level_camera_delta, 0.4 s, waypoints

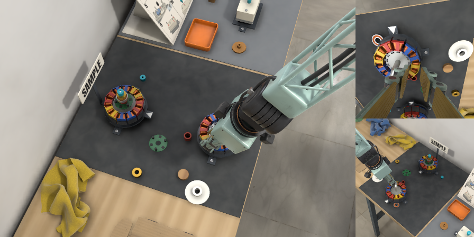R 46 1039 460, -31 93 21, -57 0 -82, 30. Camera 1131, -4 89 45, 100 5 0

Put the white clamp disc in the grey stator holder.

R496476488498500496500
